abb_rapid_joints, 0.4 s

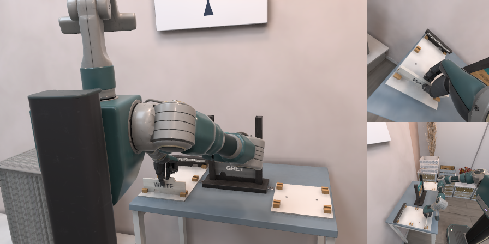R joints 59 31 -81 120 25 -96 89, 474 -9 856, 1 1 -100, 99 -14 0, 3, tips 15 36 124, 23 54 125, 6 54 125, -10 40 63, -21 39 57. Torso joints 682. Base. Camera -635 -345 1371, 95 21 -24, 20 -98 -6
MoveAbsJ [58.7,31.3,-81.4,119.7,25.2,-96.2,89.3], vmax, fine, tool0;
g_MoveTo 2.9;
Set_thumb [15.0,36.0,123.9];
Set_index [23.4,54.0,125.3];
Set_middle [6.5,53.9,125.2];
Set_ring [-9.9,40.2,63.4];
Set_little [-20.8,38.9,57.3];
Set_torso [681.8];
Set_base [0.0,0.0,0.0];

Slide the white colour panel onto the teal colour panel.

MoveAbsJ [61.5,31.9,-80.3,121.7,28.6,-98.2,89.2], vmax, fine, tool0;
g_MoveTo 0.5;
Set_thumb [17.0,55.1,116.3];
Set_index [21.6,43.9,121.4];
Set_middle [5.4,42.9,120.3];
Set_ring [-9.9,40.2,58.7];
Set_little [-20.7,39.6,53.7];
Set_torso [682.8];
Set_base [0.0,-0.1,0.0];
